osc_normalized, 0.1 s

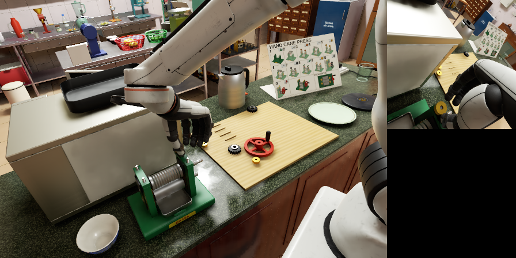R 546 34 187, -2 -1 -100, 27 -96 1, 28, tips 20 42 177, 30 90 178, 6 91 178, -18 91 173, -39 94 155. Base. Camera 124 412 626, 58 -59 -56, -75 -66 -9

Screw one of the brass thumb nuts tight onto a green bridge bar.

[0.024, 0.021, 0.000, 0.001, 0.005, 0.106, 0.62, 0.000, 0.000, 0.000, 0.000, 0.000, 0.000, 0.000, 0.000, 0.000, 0.000, 0.000, 0.000, 0.000, 0.000, 0.000, 0.000, 0.000, 0.000]
